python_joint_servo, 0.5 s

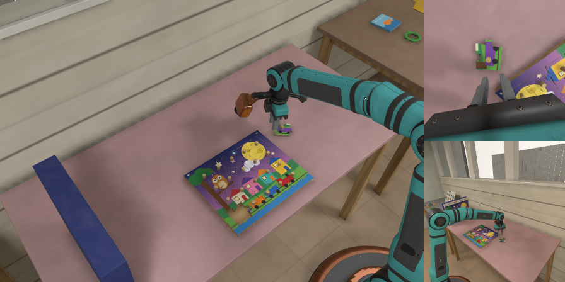R joints -3 8 106 0 66 -67, 711 39 53, 0 0 -100, -94 34 1, 26. Camera -29 746 1099, 56 -33 -76, -51 -86 0
arm.servo_j([-0.059, 0.143, 1.848, 0.004, 1.151, -1.163])
arm.gripper.move(0.026)

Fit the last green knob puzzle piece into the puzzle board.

arm.servo_j([-0.055, 0.150, 1.849, -0.002, 1.139, -1.165])
